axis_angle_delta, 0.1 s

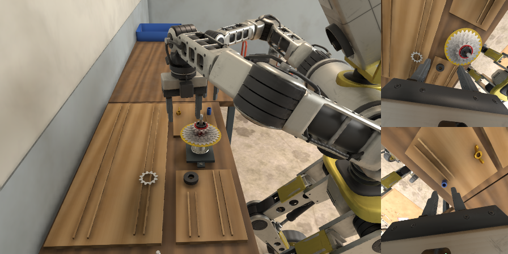R 380 -303 96, 0 0 -100, 90 -43 0, 32. L 464 -22 177, -1 0 -100, -97 -25 1, 66. Base. Camera 428 584 554, 2 -82 -57, -100 -4 1

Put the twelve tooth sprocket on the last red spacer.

right position: 0.0 0.0 0.0
left position: 3.7 3.6 -1.5; rotation: 0.99 0.01 0.12 0.2
base: 0.0 0.0 0.0
